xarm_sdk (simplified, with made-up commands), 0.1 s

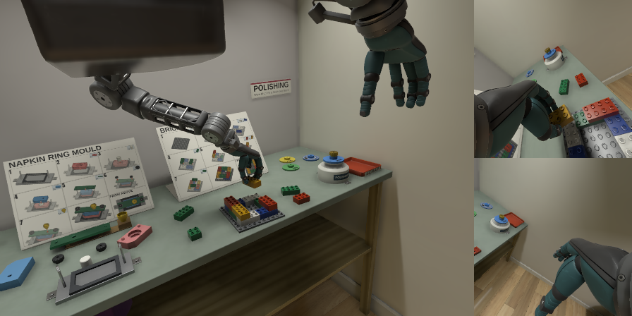R 389 -113 354, 0 0 -100, 100 0 0, 96, tips 15 -12 123, 21 106 124, 4 106 125, -13 107 122. L 340 293 92, 0 0 -100, -99 -13 0, 27, tips 15 -26 124, 23 -67 125, 6 -67 125, -10 -43 56. Base. Camera -63 -375 430, 45 84 -32, 86 -50 -9
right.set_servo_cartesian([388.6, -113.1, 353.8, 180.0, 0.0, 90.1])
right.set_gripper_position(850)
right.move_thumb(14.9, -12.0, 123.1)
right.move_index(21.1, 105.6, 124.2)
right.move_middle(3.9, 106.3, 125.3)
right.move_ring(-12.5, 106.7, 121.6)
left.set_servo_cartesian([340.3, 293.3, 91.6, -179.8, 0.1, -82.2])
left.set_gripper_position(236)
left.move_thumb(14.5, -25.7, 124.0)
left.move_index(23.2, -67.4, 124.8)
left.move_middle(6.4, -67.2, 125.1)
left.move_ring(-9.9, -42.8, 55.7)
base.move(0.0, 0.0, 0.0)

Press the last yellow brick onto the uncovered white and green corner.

right.set_servo_cartesian([388.7, -113.2, 353.9, 180.0, 0.0, 90.1])
left.set_servo_cartesian([346.5, 274.3, 86.4, -180.2, -0.4, -90.5])
left.set_gripper_position(107)
left.move_thumb(15.7, -41.6, 120.0)
left.move_index(22.4, -60.7, 123.4)
left.move_middle(6.0, -58.7, 122.1)
left.move_ring(-9.9, -42.5, 55.9)
base.move(0.1, 0.0, 0.0)
